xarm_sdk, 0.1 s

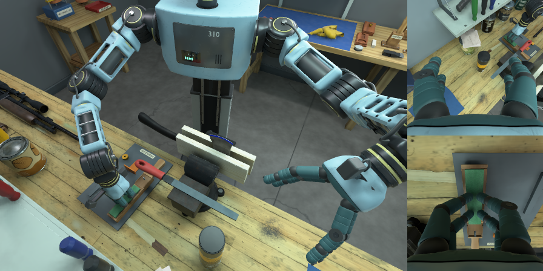R 544 -188 55, 0 1 -100, -34 -94 -1, 5, tips 18 -11 131, 19 10 131, -19 11 131, -19 -10 131. L 624 264 387, 36 -65 -67, -87 -49 0, 112, tips 19 66 131, 19 -66 131, -19 -66 131, -19 66 131. Base. Camera 782 142 753, -62 -13 -77, -20 98 0
right.set_servo_cartesian([543.9, -188.1, 55.4, -179.4, -0.1, -20.0])
right.set_gripper_position(36)
right.move_thumb(18.5, -10.9, 131.1)
right.move_index(18.6, 10.0, 131.0)
right.move_middle(-18.6, 11.0, 131.1)
right.move_ring(-18.6, -10.0, 131.1)
left.set_servo_cartesian([623.6, 264.0, 387.2, 179.7, -48.0, -60.2])
left.set_gripper_position(850)
left.move_thumb(18.6, 66.1, 131.1)
left.move_index(18.6, -66.1, 131.0)
left.move_middle(-18.6, -66.1, 131.0)
left.move_ring(-18.6, 66.1, 131.0)
base.move(0.0, 0.0, 0.0)

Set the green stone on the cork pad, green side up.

right.set_servo_cartesian([543.8, -188.3, 58.2, -179.5, 0.0, -19.9])
right.set_gripper_position(127)
right.move_thumb(18.5, -17.1, 134.1)
right.move_index(18.6, 15.8, 134.0)
right.move_middle(-18.6, 16.5, 133.6)
right.move_ring(-18.6, -15.2, 133.7)
left.set_servo_cartesian([624.1, 263.5, 387.5, 179.8, -48.0, -60.3])
left.move_middle(-18.6, -66.2, 131.0)
left.move_ring(-18.6, 66.2, 131.0)
base.move(0.0, 0.1, 0.0)
